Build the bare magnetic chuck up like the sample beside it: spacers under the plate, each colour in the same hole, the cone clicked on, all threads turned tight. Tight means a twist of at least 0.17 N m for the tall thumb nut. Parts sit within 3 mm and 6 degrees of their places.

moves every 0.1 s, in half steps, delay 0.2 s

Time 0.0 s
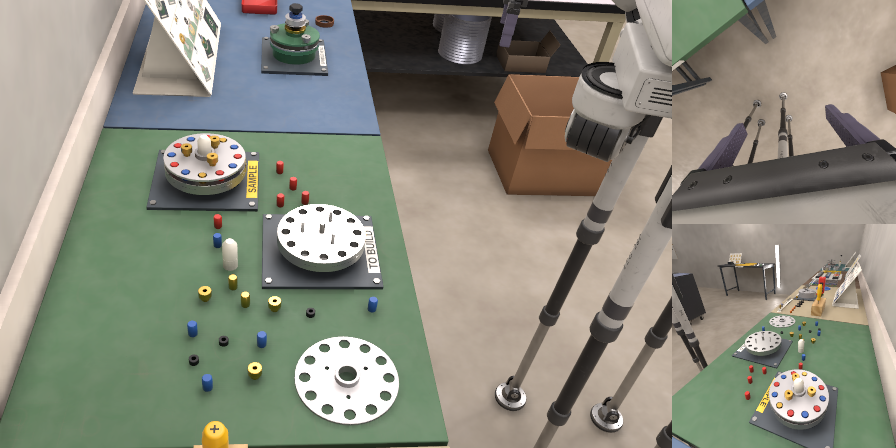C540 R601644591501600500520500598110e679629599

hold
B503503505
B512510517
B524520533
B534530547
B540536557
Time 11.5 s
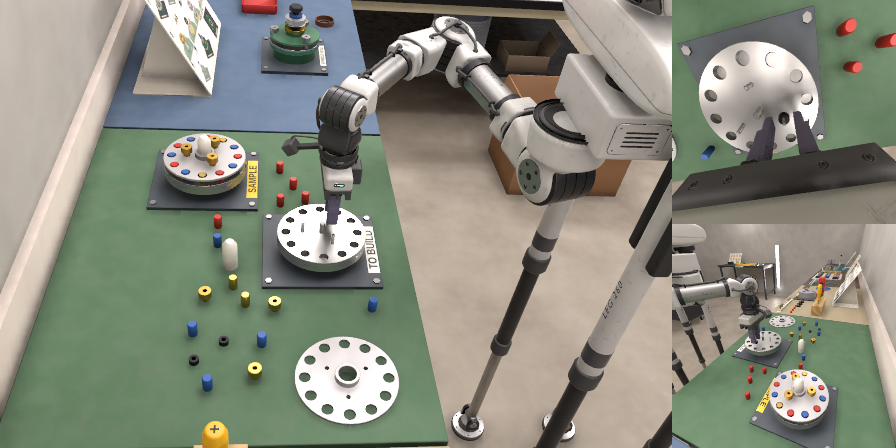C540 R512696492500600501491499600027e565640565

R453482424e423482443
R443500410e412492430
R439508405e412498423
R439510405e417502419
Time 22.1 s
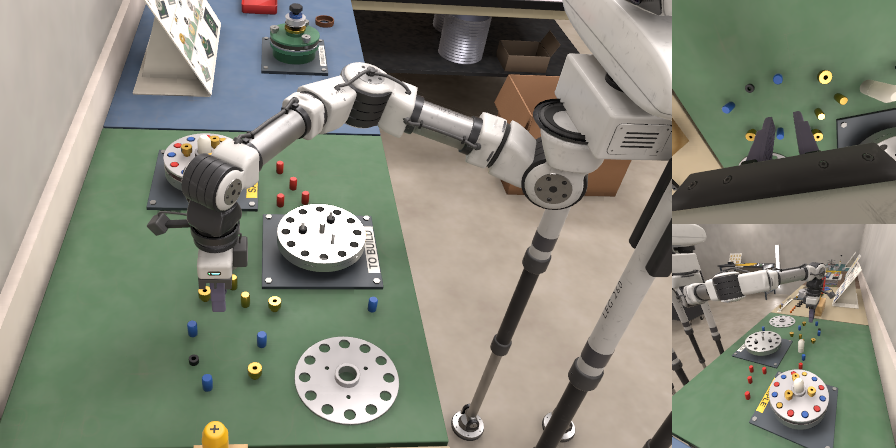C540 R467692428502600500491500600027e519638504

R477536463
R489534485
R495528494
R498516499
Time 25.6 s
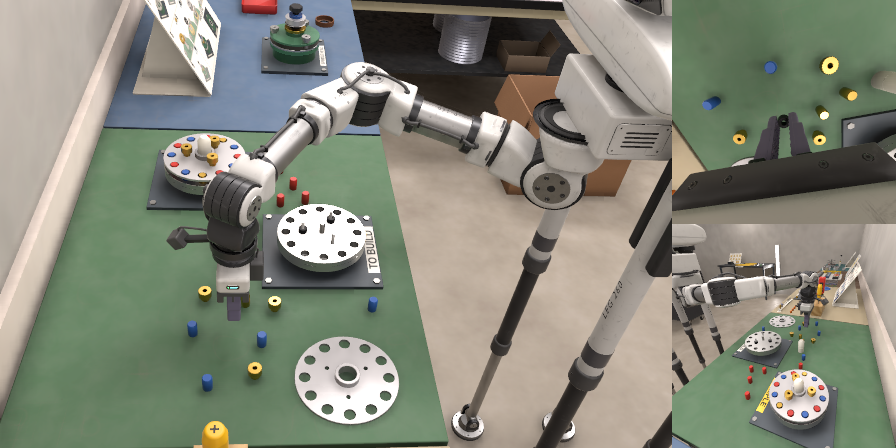C540 R476700434500600500490500600015e520641509

R575476585
R575476585
R575476585
R575476585
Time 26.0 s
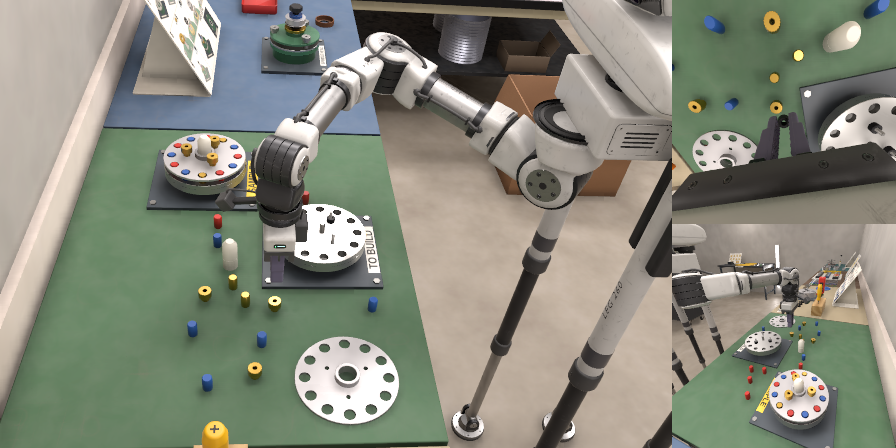C540 R491694452500600500490500600015e530636530

R572476583e575486578
R568478578e576486569
R553492560
R537508542
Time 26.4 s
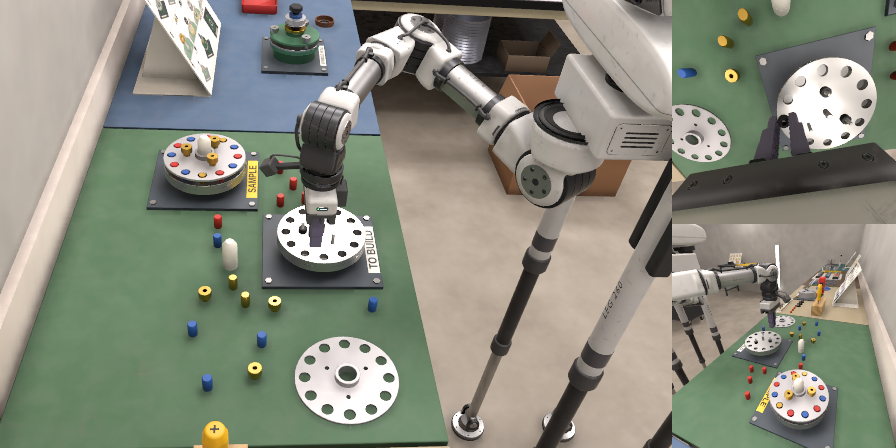C540 R506690469500600500490500600015e544633548

R519518522
R509520508
R503514502
R500508500
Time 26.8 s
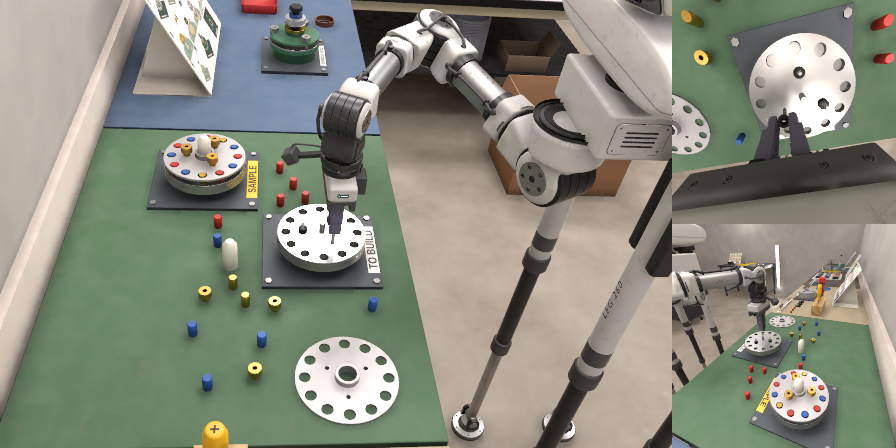C540 R513691477501600500490500600015e554634556

hold
R500502500
hold
hold
hold
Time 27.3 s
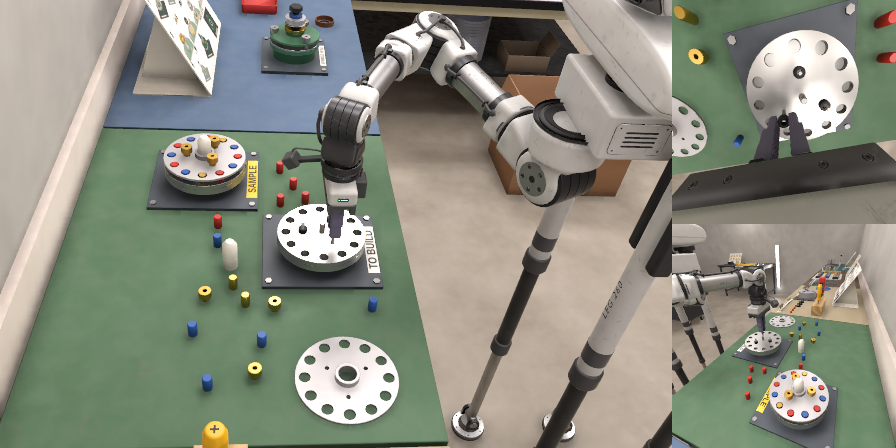C540 R513693477501600500490500600015e554635557

hold
R500502500
R500506500
R500510500
R500512500
R502512501
R500512500
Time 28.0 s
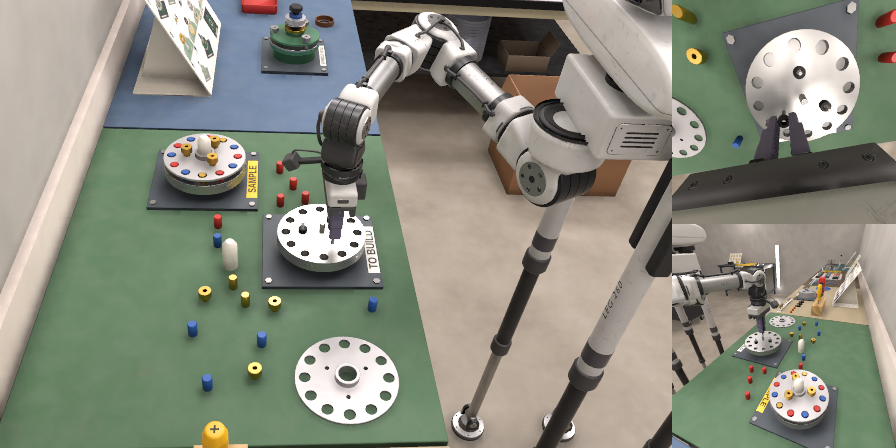C540 R513694477501600500490500600015e554636557

R500512500
R500512500
R500512500
R500512500
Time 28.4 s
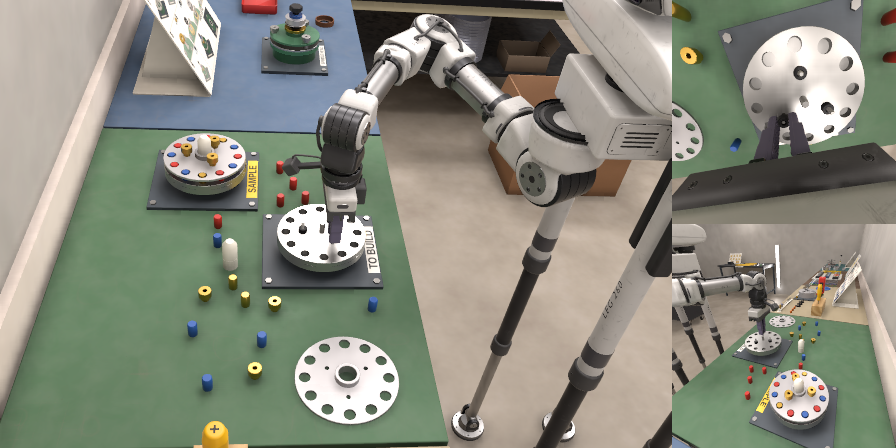C540 R513697477501600500490500600015e554637557

R500512500
R500508500
R500506500500500500513e501494498
Re501492498
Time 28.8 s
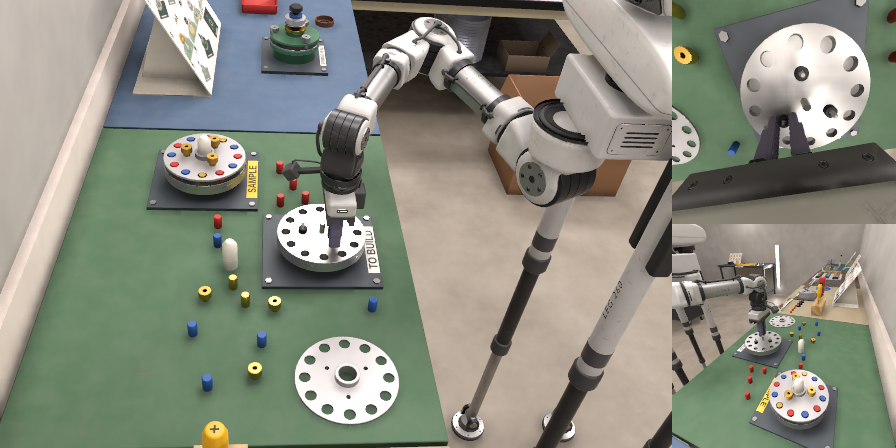C540 R514699477501600500490500600015e553639557

hold
hold
hold
hold
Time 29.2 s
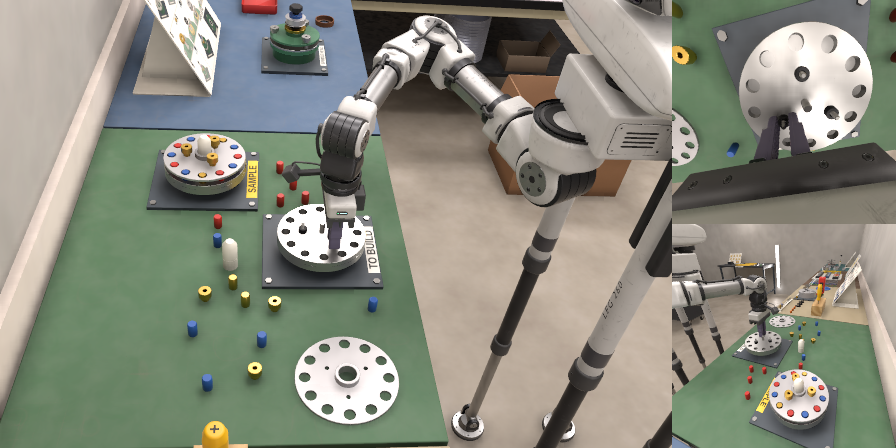C540 R514700477501600500490500600015e554638557

hold
hold
R499488502
R498474503
R497458512
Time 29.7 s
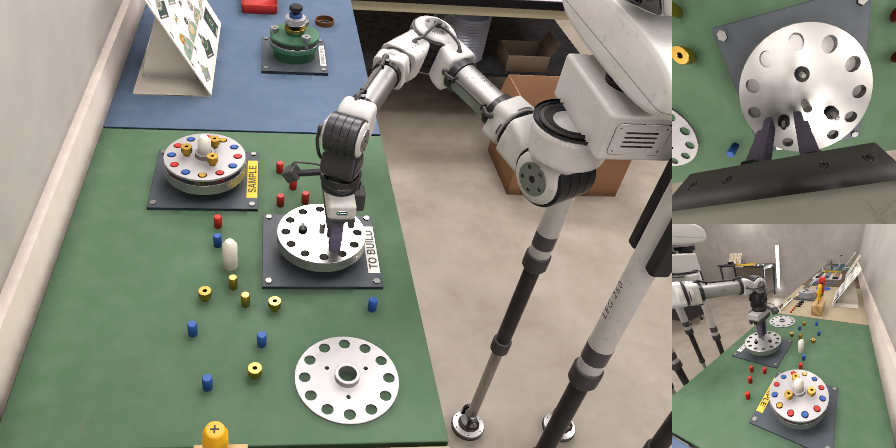C540 R514700477501600500490500600028e554638557

R492450526
R483456554
R476474578e546500529
R469492595e551508532
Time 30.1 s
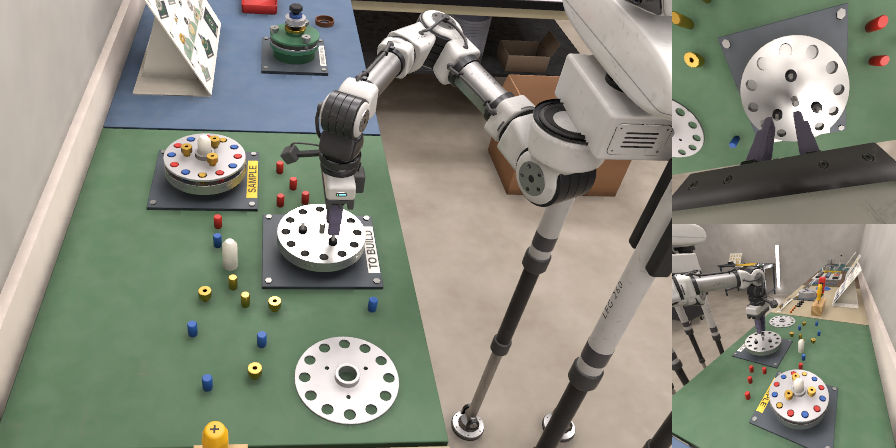C540 R512691481501600500490500600028e556635558

R467502601e551516532
R466506603e547516527
R467508601
R472518590
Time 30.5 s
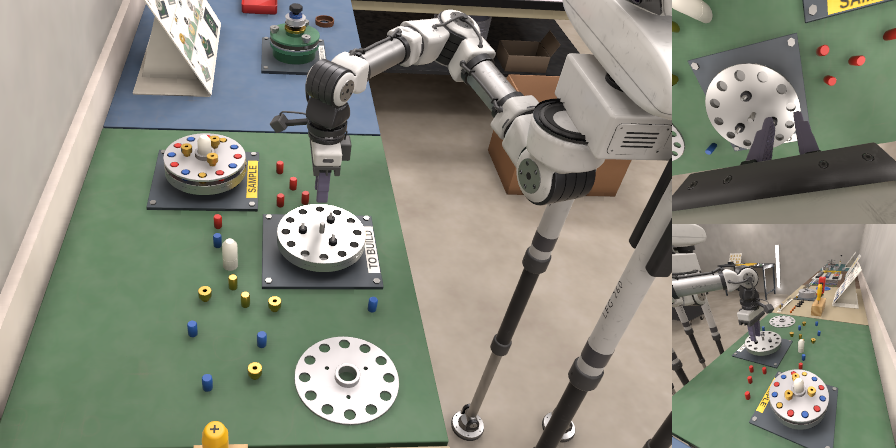C540 R506689500501600500490500600028e566637565

R478530575
R485540548
R492542526
R496534509e501512503
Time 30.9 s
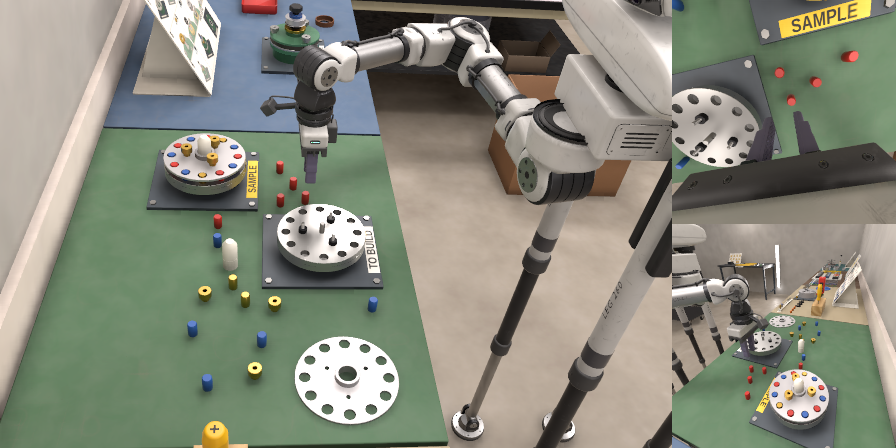C540 R500694518501600500490501600028e573642569

R498524503e503502502
R499514502e500502500
R500508500
hold
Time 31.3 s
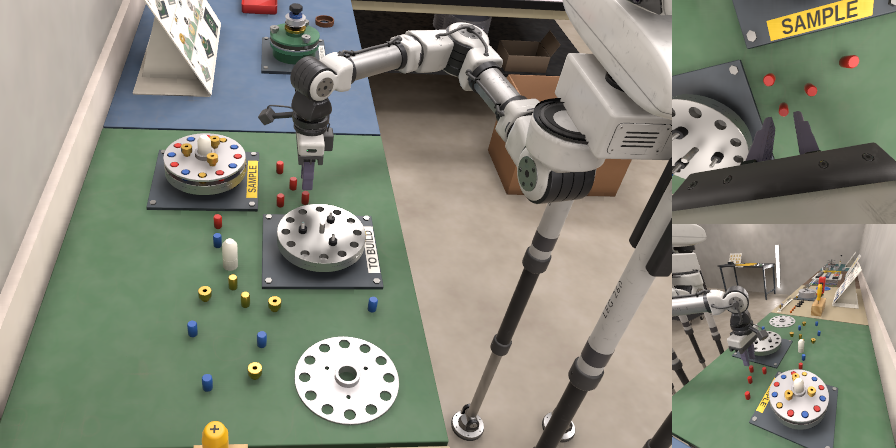C540 R499700520501600500490500600028e574645570

hold
hold
R500510500
R501520498
R501530498
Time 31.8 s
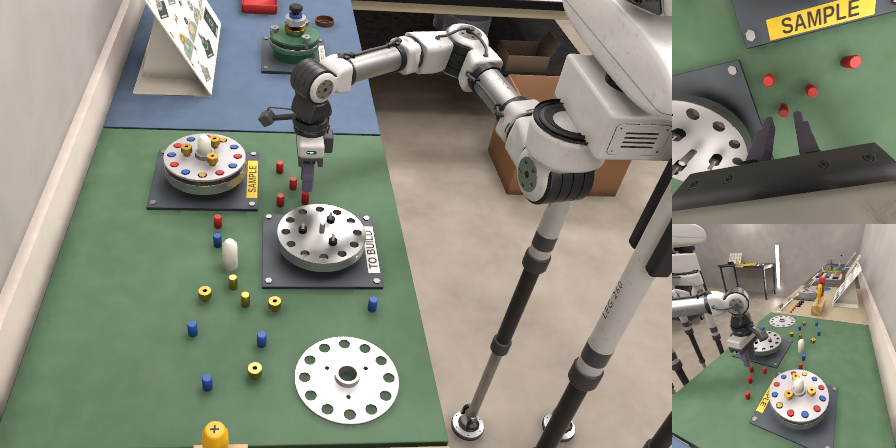C540 R499701520501600500490500600028e574646570

R500536500
R502532501
R500520500
R500508500
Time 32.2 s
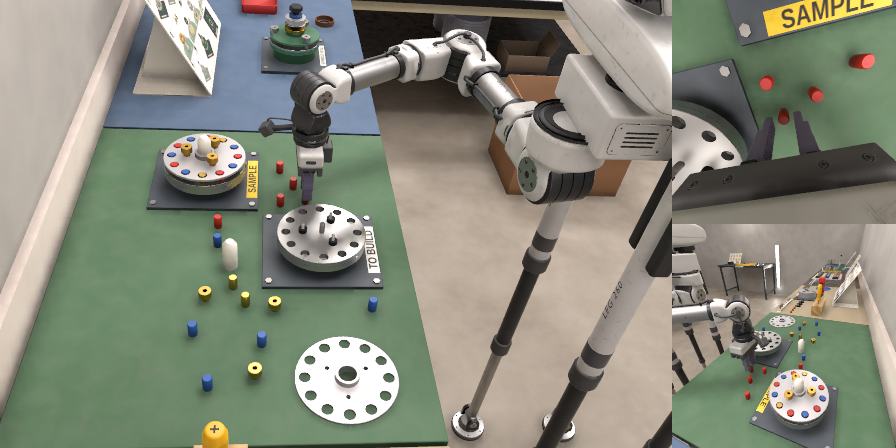C540 R500707520501600500490500600028e574649570

hold
hold
R500500500500500500473
hold
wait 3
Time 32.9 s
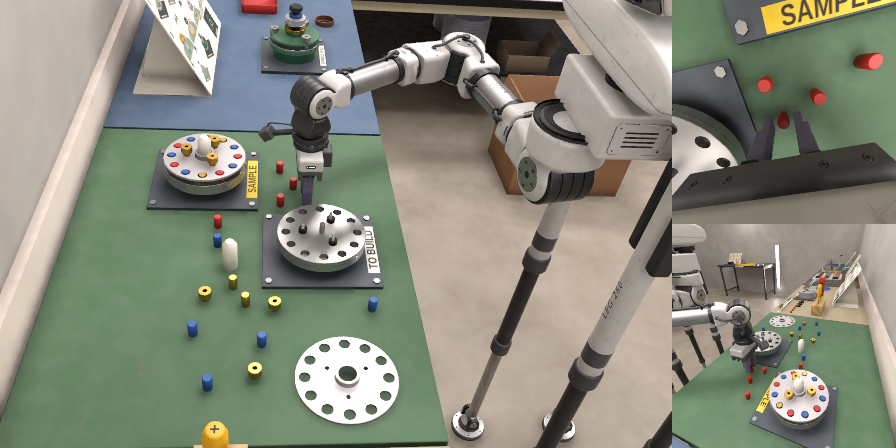C540 R500709520501600500490500600028e574650570

hold
hold
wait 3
R500488500
R501474498
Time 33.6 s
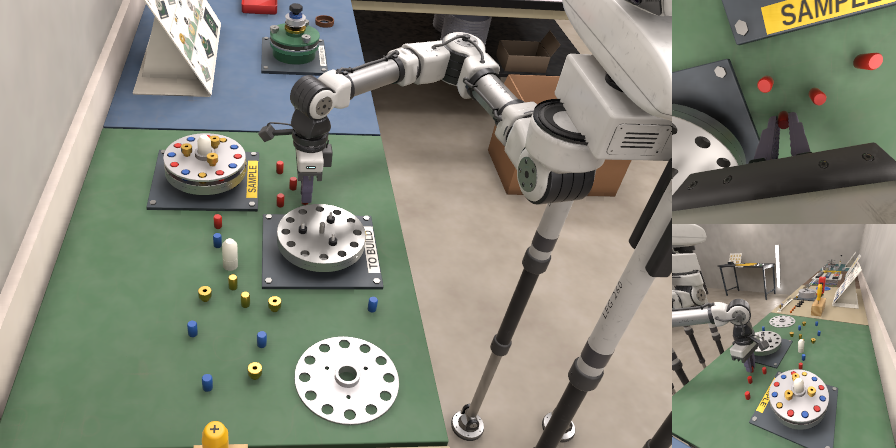C540 R500709520501600500490500600014e574650570

R506452492e504468498
R514436480
R529432461
R543438440
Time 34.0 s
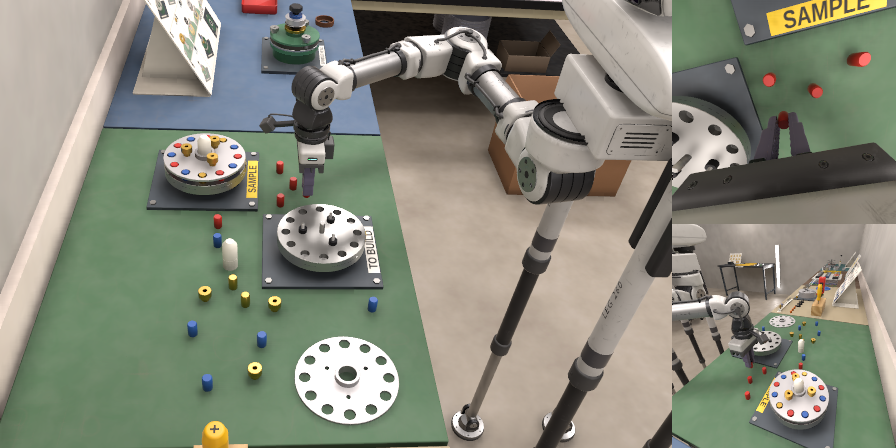C540 R500702519501600500490500600014e574647570

R555454423e496466492
R561468418e491468489
R563476415e485472487
R562480416e478476483
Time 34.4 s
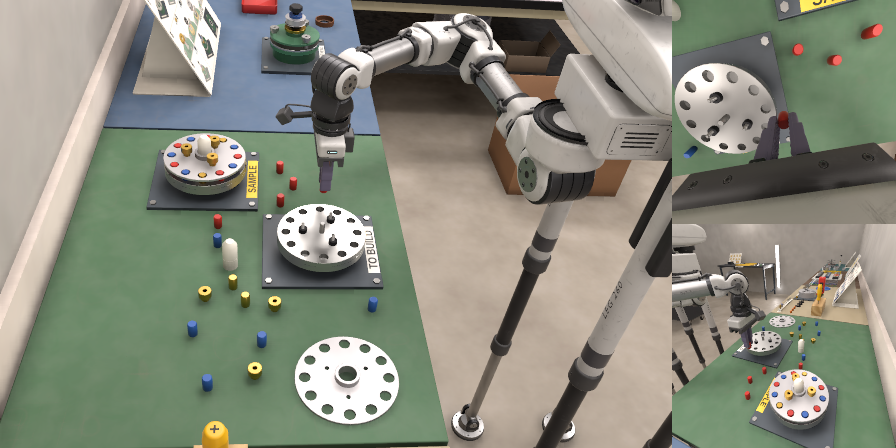C540 R510690506500600501490499600014e574640569

R553492425e477480484
R544508438
R530524460
R517536478
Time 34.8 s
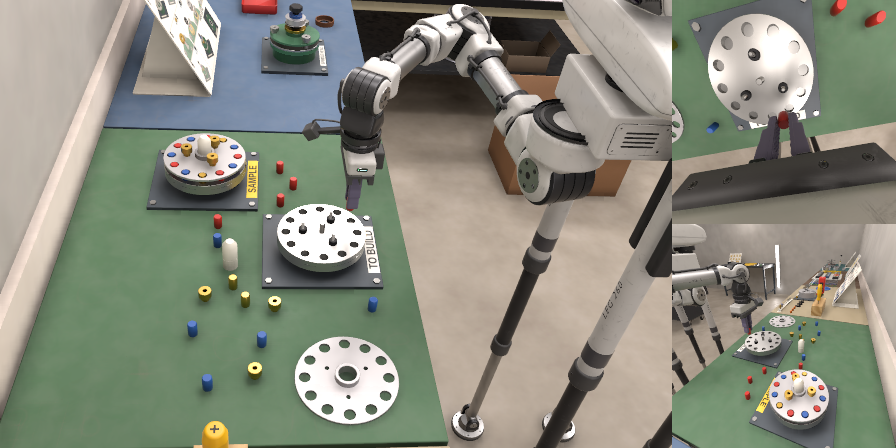C540 R522688490500600501490499600014e570634566

R507534490
R499524497
R500512500
R500506500
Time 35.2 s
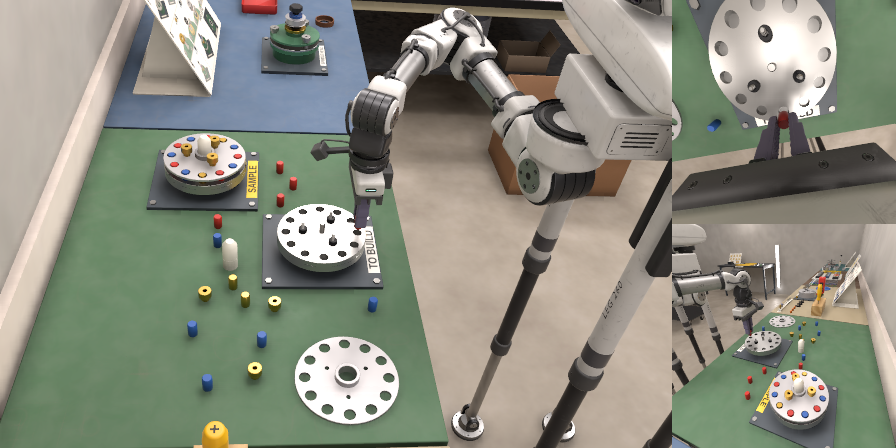C540 R525694485501600500490500600014e567636565

hold
hold
R500500500
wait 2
R500502500
R500504500
R502506501
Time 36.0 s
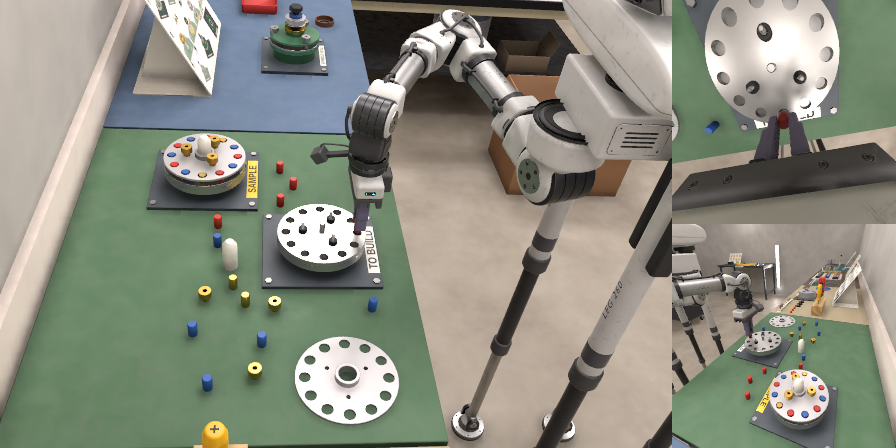C540 R525695486501600500490500600014e567637565

R502510501
R500512500
R500512500
R500510500
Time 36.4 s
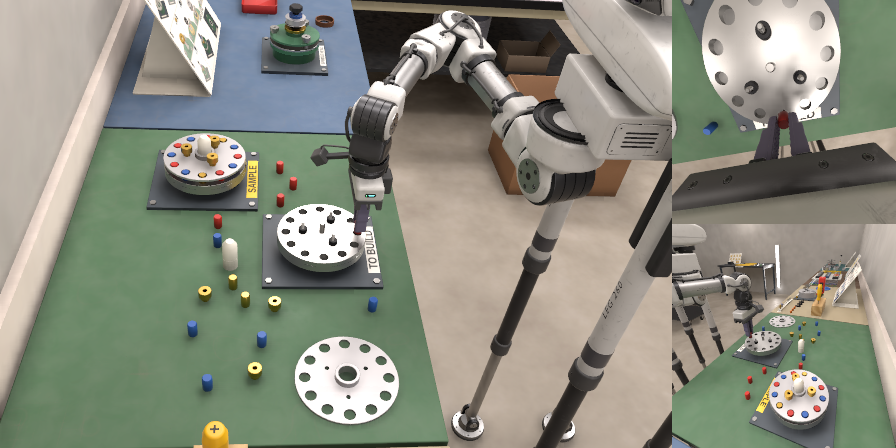C540 R525697486501600500490500600014e567638565

R500508500
R500506500500500500513
hold
hold
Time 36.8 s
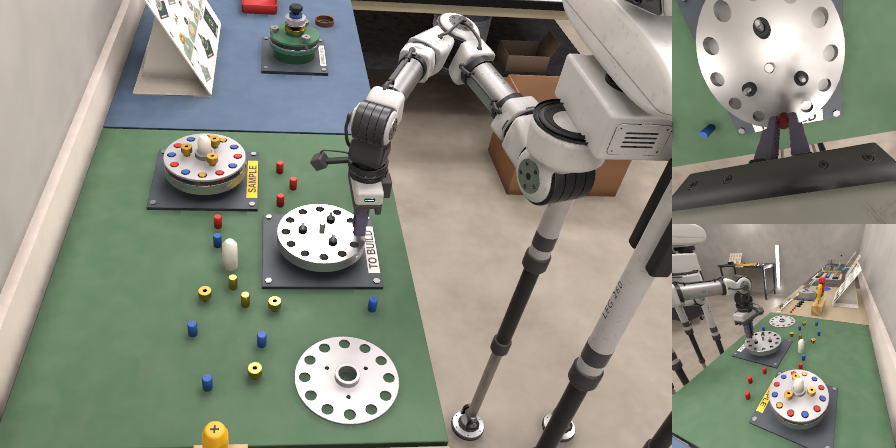C540 R525699486501600500490500600014e567639565

hold
hold
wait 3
R500488500
R499476497e500478493
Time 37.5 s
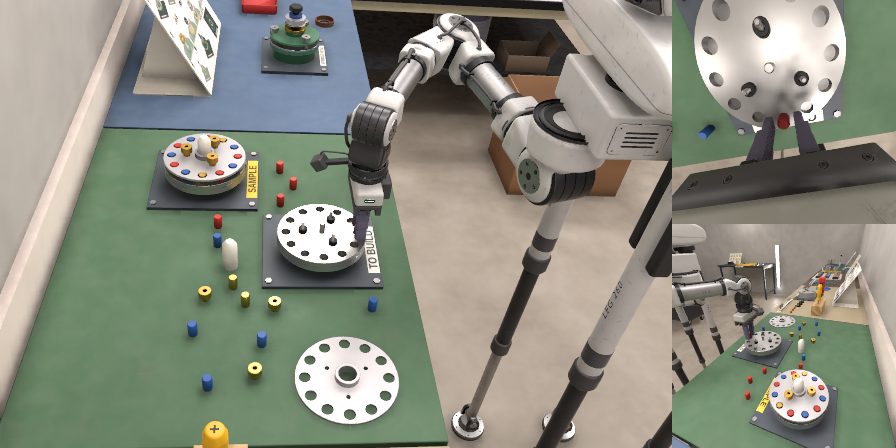C540 R525699486501600500490500600027e567639565

R503464485e493472488
R504460469
R509474444
R515494421
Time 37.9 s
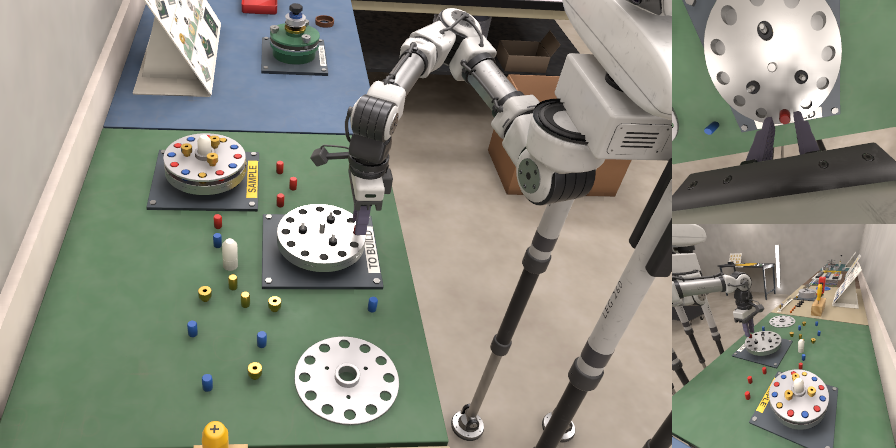C540 R525695484501600500490500600027e566636564

R518508406500498500500e422478437
R517514400e419476428
R519516401e422482423
R518518410e431490427
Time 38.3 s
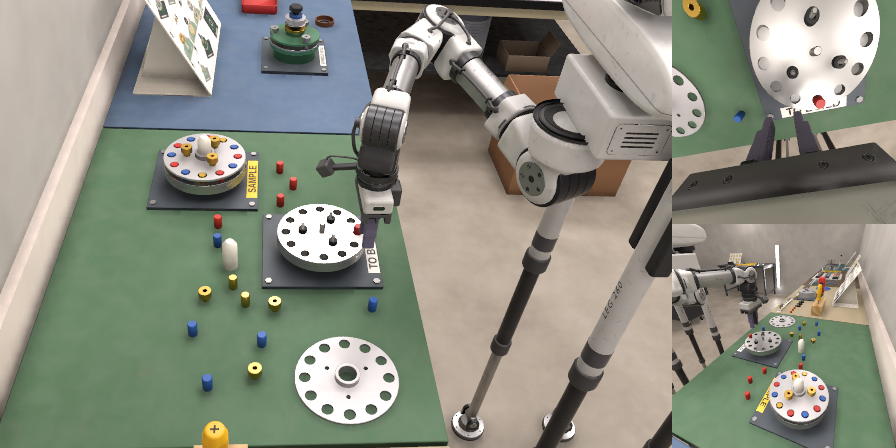C540 R528692470501600501490499599027e554631555

R512522436
R507528461
R502526482
R500520493
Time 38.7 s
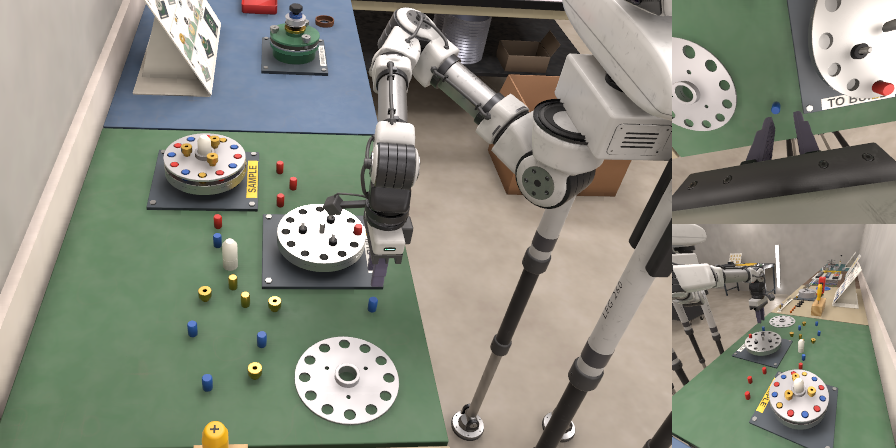C540 R531696452501600501490499599027e540628540

R499512497
hold
R500502500
hold
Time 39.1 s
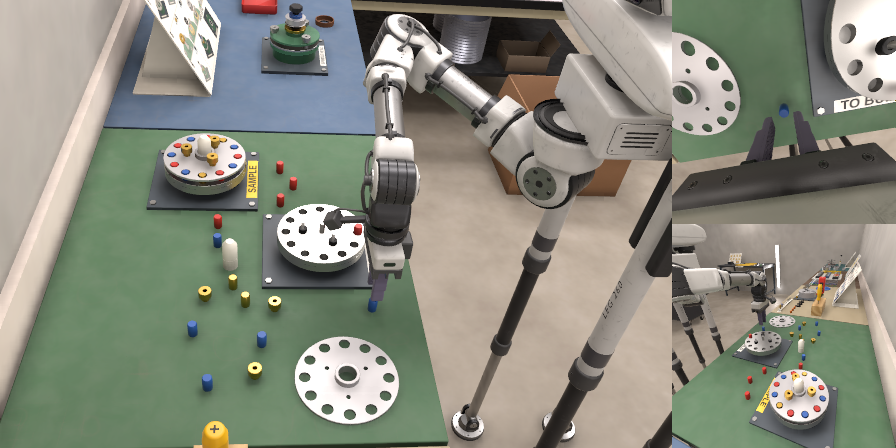C540 R532701449501600501490499599027e537630538

hold
R502508501
R502518501
R502530501
R500536500
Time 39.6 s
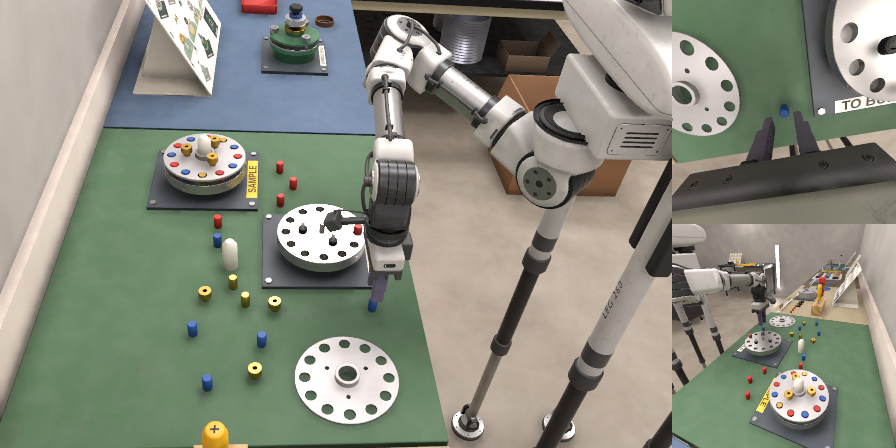C540 R532702449500600501490499599027e537631538

R500532500e495506494
R500522500e496502495
hold
hold
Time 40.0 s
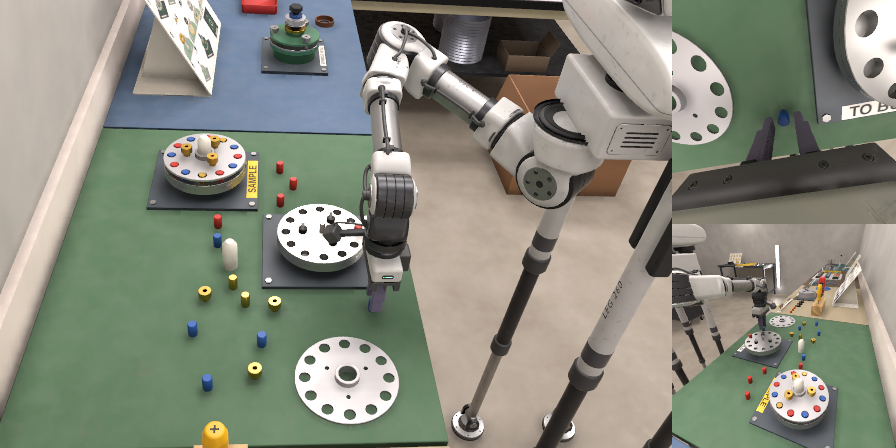C540 R532708449501600501490499599027e536633538

hold
R500500500500500500473
hold
hold
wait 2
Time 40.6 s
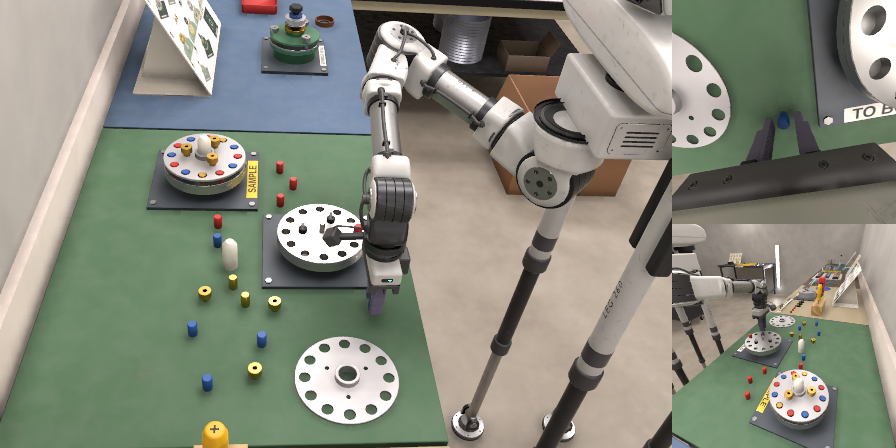C540 R532709450501600501490499599027e535633537

hold
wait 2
R499488502
R499472504500502500500
R498452518500506500500
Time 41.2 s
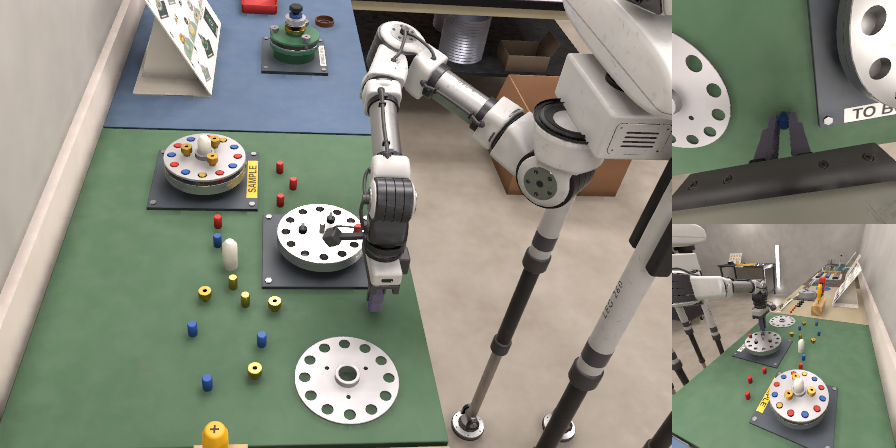C540 R532709450501600501490499599015e535633537

R492440536500512500500
R486440563500522500500
R480450586501530498500e578480567
R478458599501532498500e589486573
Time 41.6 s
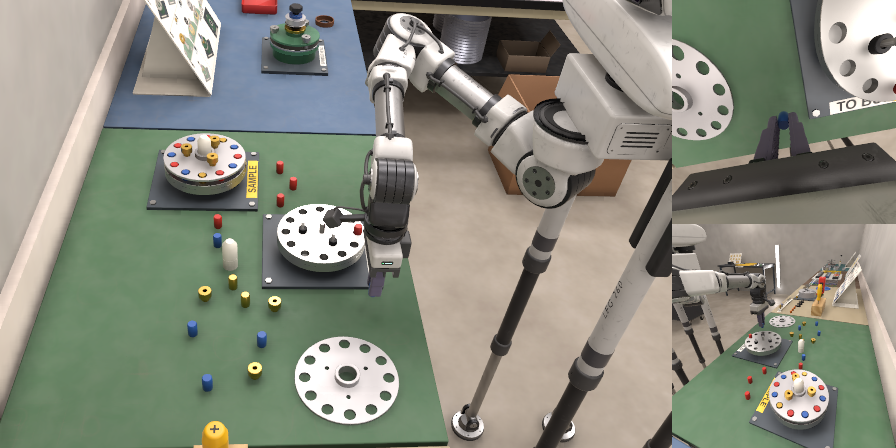C540 R531701453500600501494499600015e540630542

R476460602500534500500e592492568
R476462602502534501500e590494559
R478466599502534501500e585494546
R482486587503530499500
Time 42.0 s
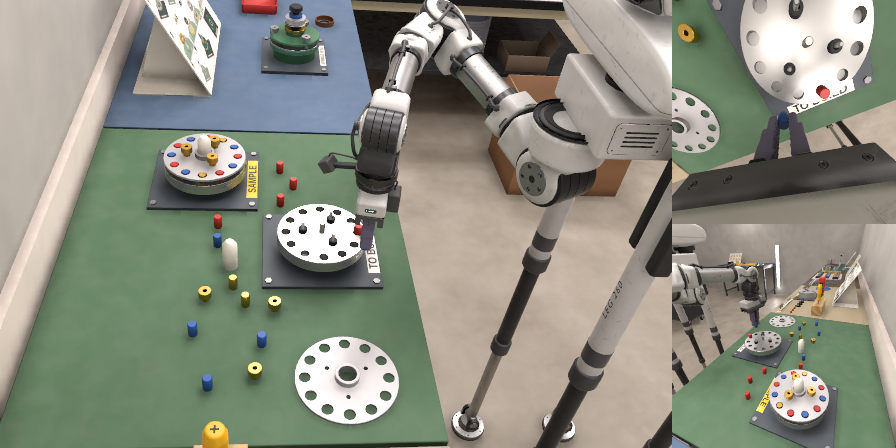C540 R527691472501600500516500599015e558628557

R484510569501524498500
R490530544500514500500
R494540523500508500500
R499536509
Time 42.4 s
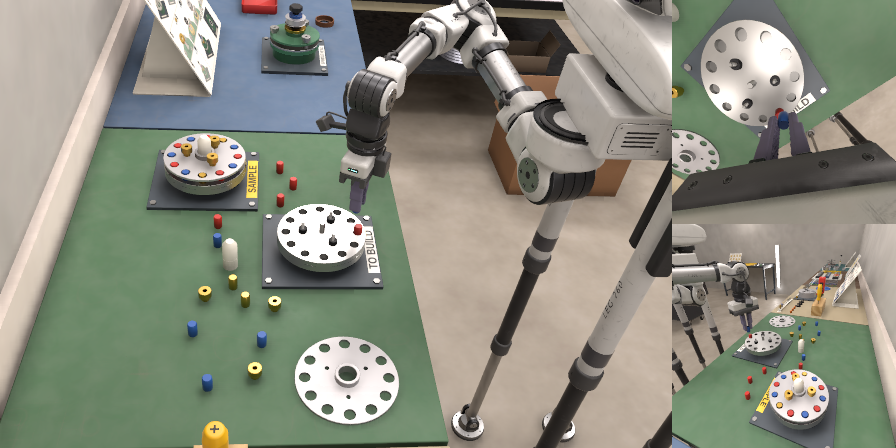C540 R523688490501600501537499593015e572628565

R499526504
R499514502
R500506500
hold
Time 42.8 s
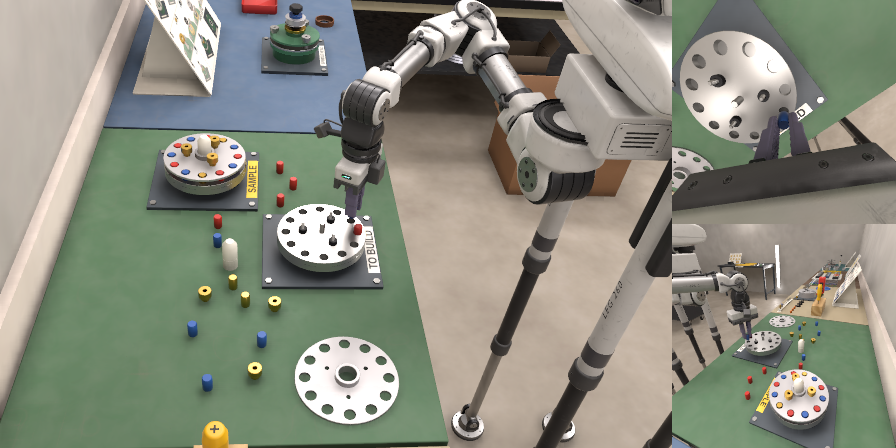C540 R522695493501600501541499591015e574632567

R500502500
hold
R500500500
hold
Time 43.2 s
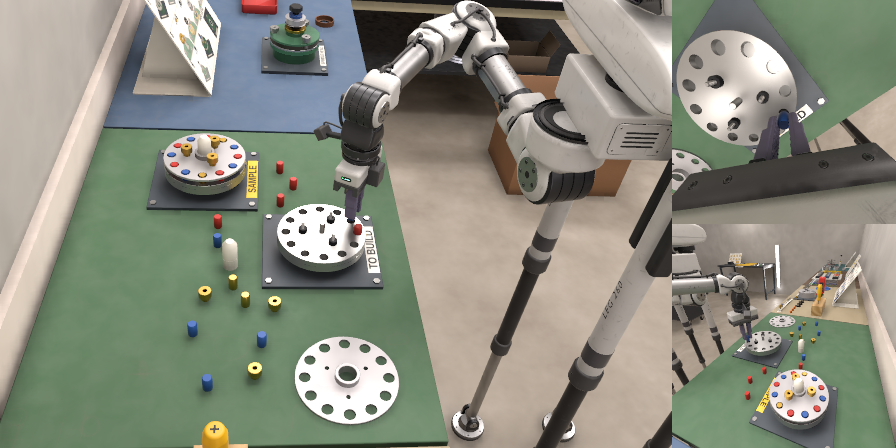C540 R522696493501600500541499591015e574633567

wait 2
R500504500
R500506500
R500510500
R500512500
R501512498e500498500
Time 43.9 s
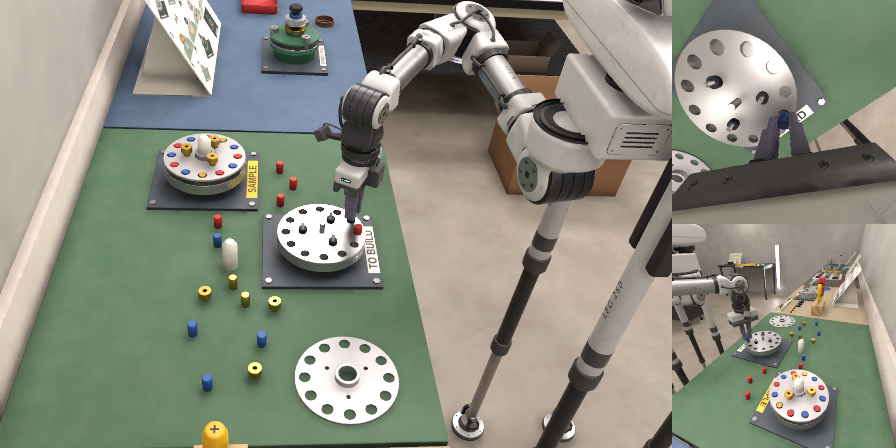C540 R522696493501600500541499591015e573633567

R501510498
R500508500
R500506500500500500512
hold
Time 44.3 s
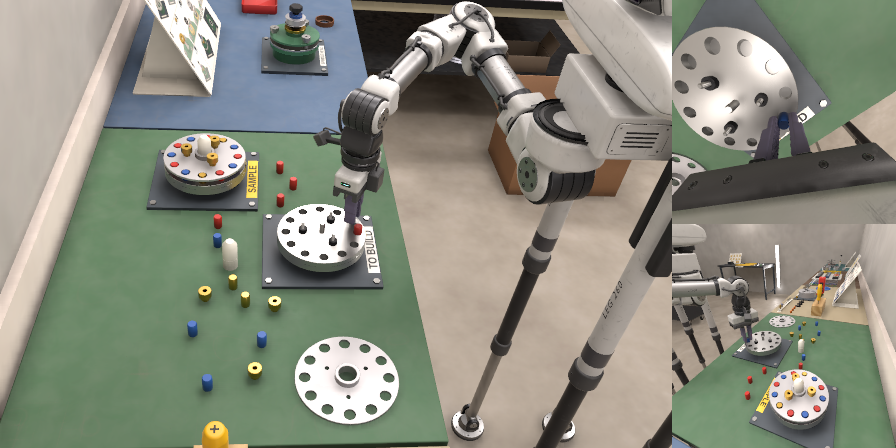C540 R522699493501600501540499591015e573633567

hold
hold
hold
hold
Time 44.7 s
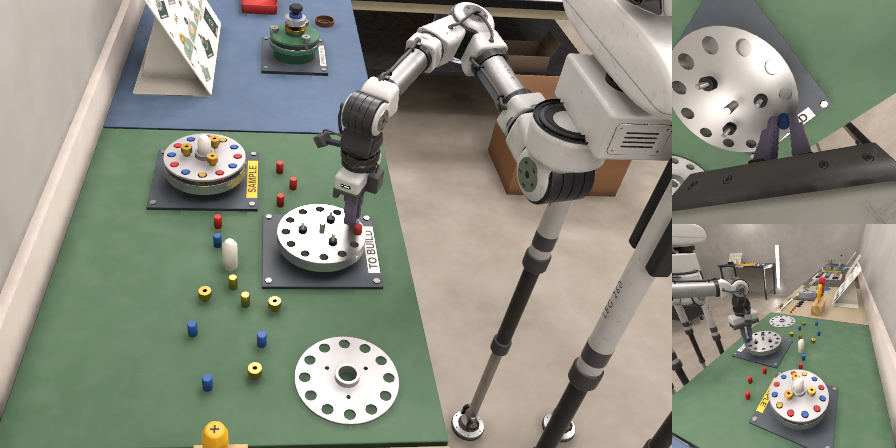C540 R522699493501600501540499591023e573634567

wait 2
R500486500
R497472498
R487454491500502500500
R470448480500506500500
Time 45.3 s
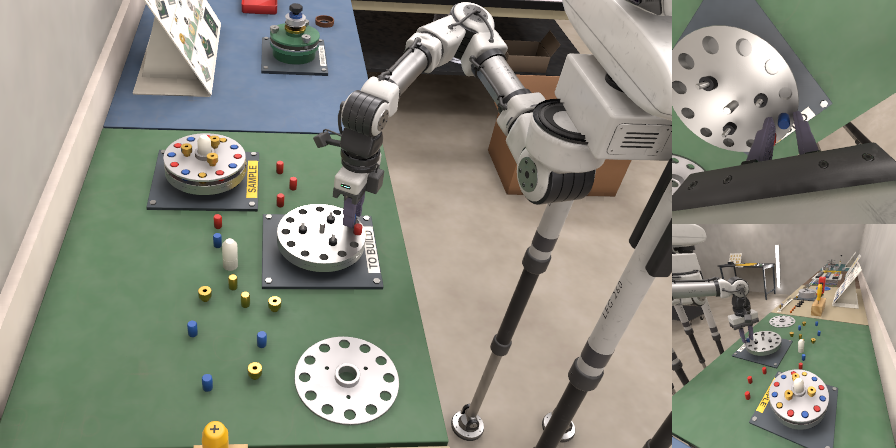C540 R522699493501600501540499591027e573633567

R445460463500510500500e447470464
R425478447500514500500e418496456
R412494437500518500500e400522448
R407504434500518500500
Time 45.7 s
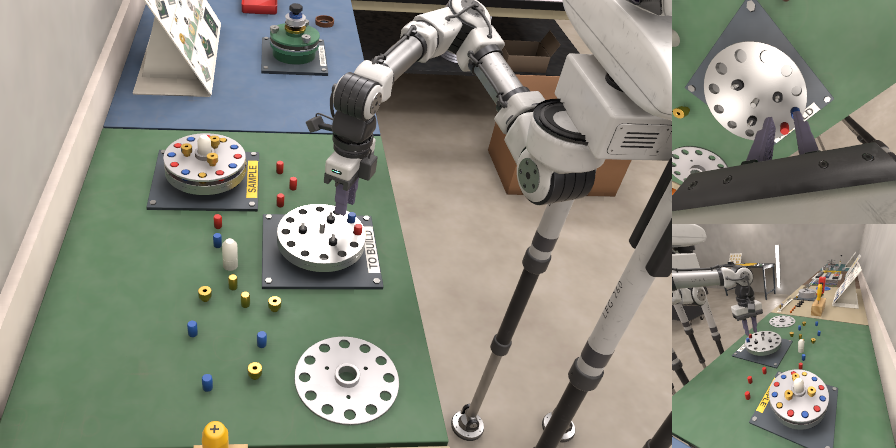C540 R516689489501600501544499590027e567628562

R407506434500518500500
R407506434501518503500
R406506436501518503500e430502425
R406508436499518502500e433504421
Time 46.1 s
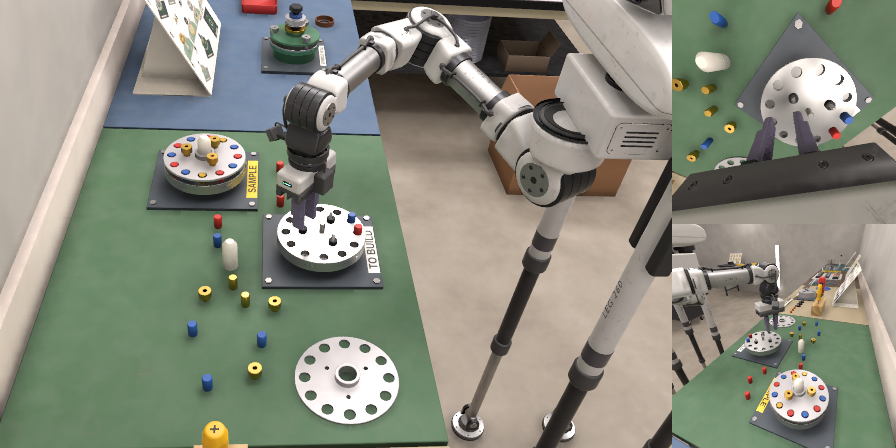C540 R497689476502600500555499583027e547632550

R412514440499516502500e441510423
R424524448501514503500
R447538464501510503500
R467544480
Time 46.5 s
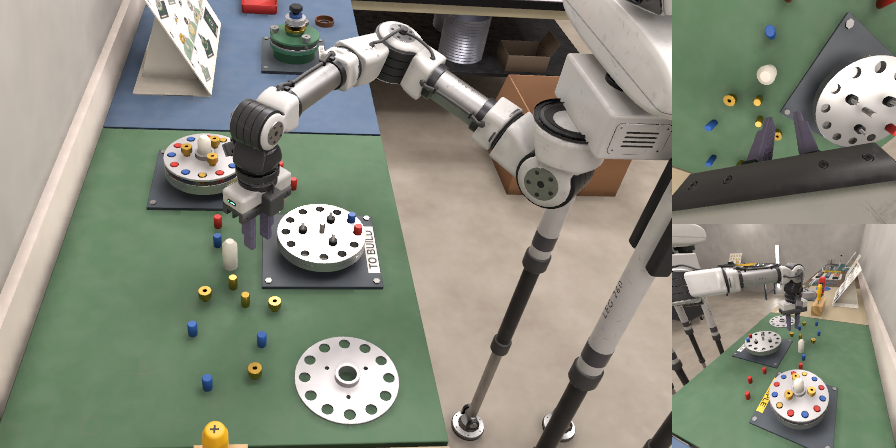C540 R478690462502600500565499576027e533633533

R486540493499502502500
R494530498
R498518499
R500508500
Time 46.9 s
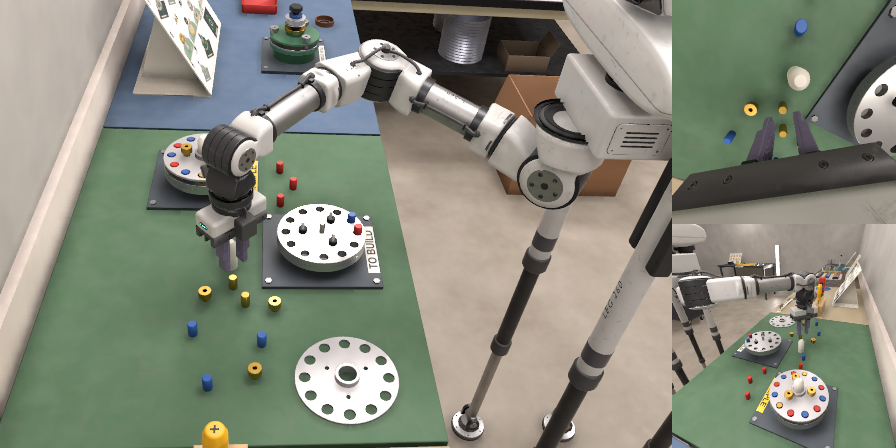C540 R470698457501600500569499573027e527638526

hold
hold
hold
R500510500
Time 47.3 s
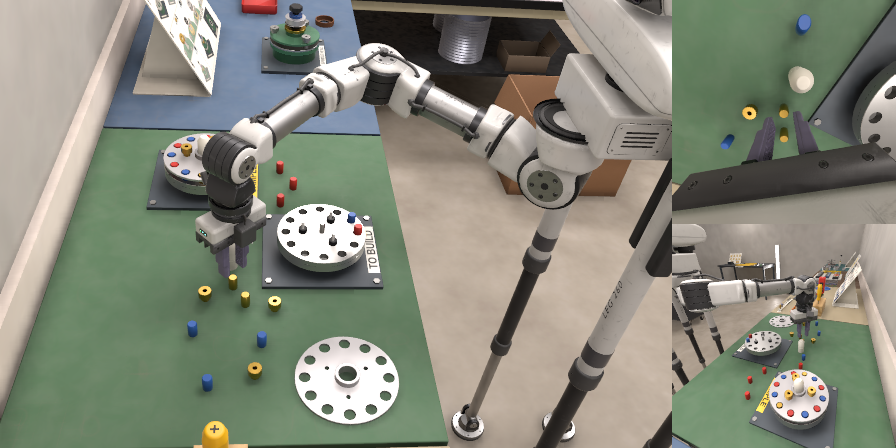C540 R470701457501600500569499572027e527640526

R500520500e498504499
R500530500e498506499
R500534500
R502530501
R500520500
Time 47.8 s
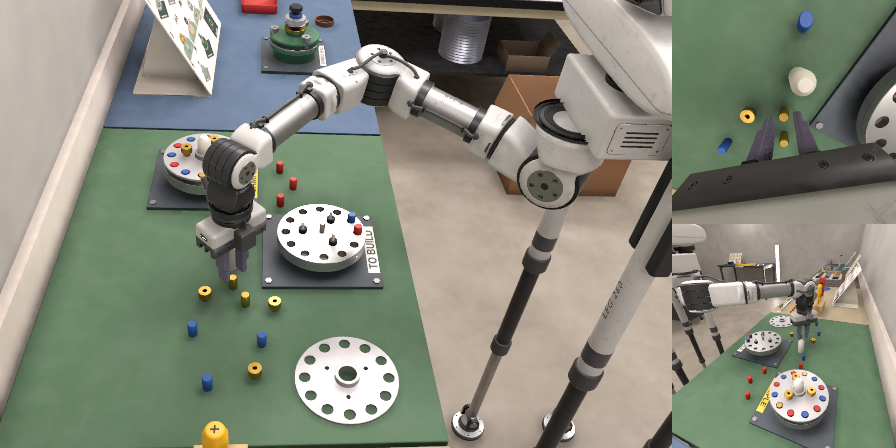C540 R470704457501600500569499572027e527640526

R500510500
hold
hold
R500500500500500500473
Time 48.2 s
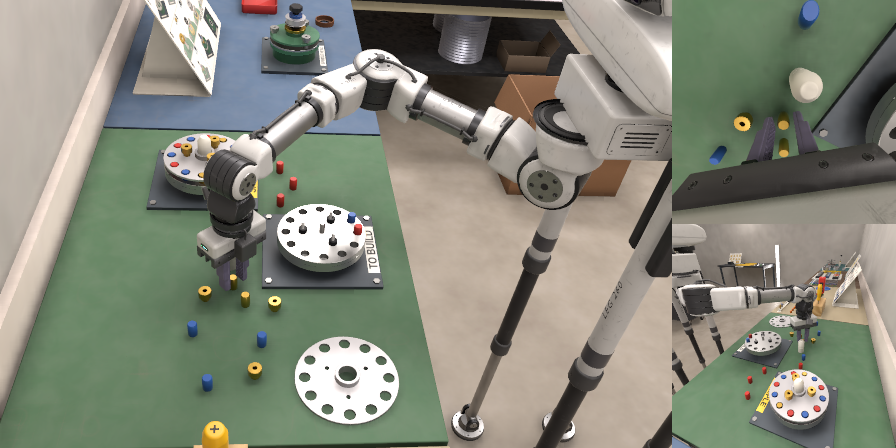C540 R470709457501600500569500572027e526643527

hold
hold
hold
hold
hold
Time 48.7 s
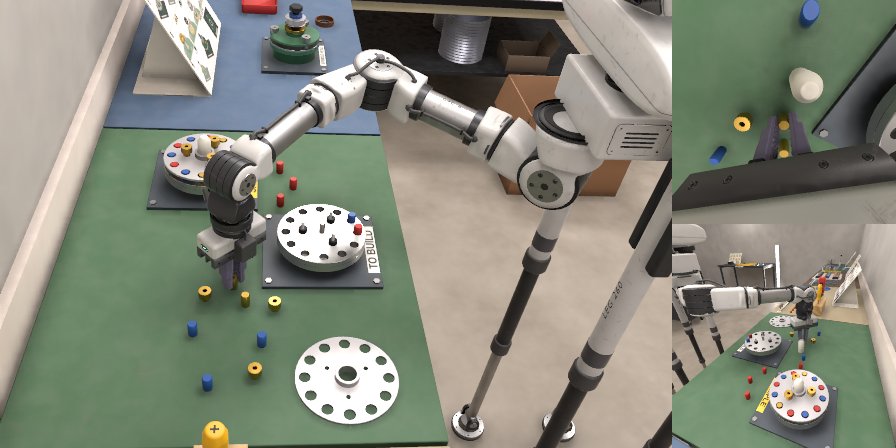C540 R470709457501600500569500572015e526643527

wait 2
R502488501
R503474502
R507452507500502500500
R517436514500506500500e515462513
R535430531500512500500e531454533
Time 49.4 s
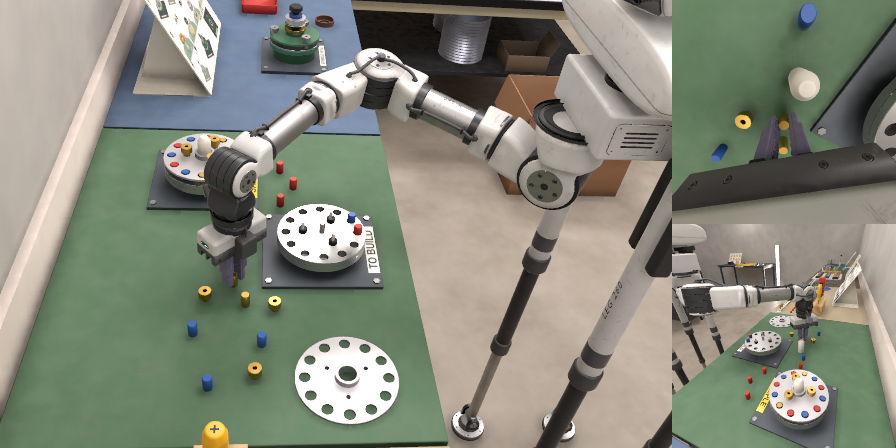C540 R470707457501600500569499572015e527642527

R554436549500518500500e546456553
R568452563501522498500e558466568
R574466570501526498500e565470571
R577474572499526497500e574472572
